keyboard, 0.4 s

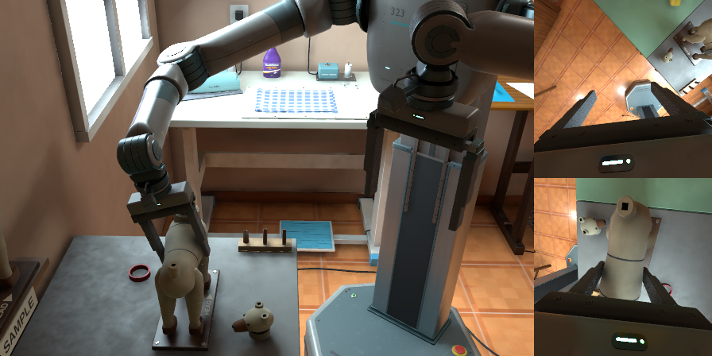R -180 767 929, 27 96 0, -96 27 2, 85. L 217 463 679, 0 100 0, -77 0 64, 128. Base. Camera 920, 0 52 85, 100 0 0

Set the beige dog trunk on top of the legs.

R> f1 z17
